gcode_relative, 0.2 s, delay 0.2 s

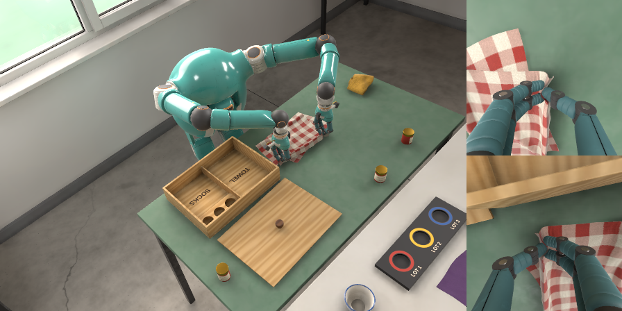R 522 71 33, -2 0 -100, -100 -8 2, 0, tips 0 -5 142, 12 6 144, -12 6 144. L 500 311 34, -2 -1 -100, 100 7 -2, 0, tips 0 5 142, 12 -7 144, -12 -6 144. Base. Camera 1565 -564 1368, -64 26 -72, 49 86 -13

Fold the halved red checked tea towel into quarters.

T1 M100 (thumb) 0.0 1.2 -0.2
T2 G91 G1 X0.0 Y0.0 Z0.0 A0.0 B0.0 C0.0 S0.1
